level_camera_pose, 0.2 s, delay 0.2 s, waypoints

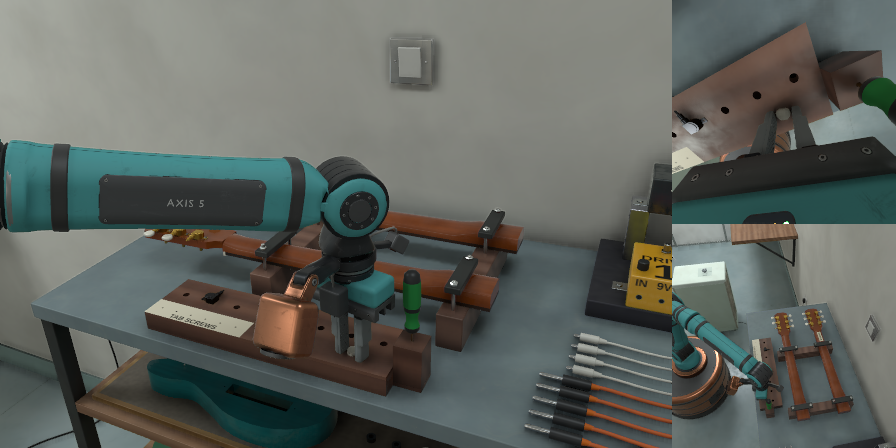R -1 511 694, -1 100 1, 79 1 -62, 23. Base. Camera 555, -2 42 91, 100 4 0
R500628423499600501579501438023 B500500500

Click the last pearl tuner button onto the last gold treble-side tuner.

R500628423499600501579501438017
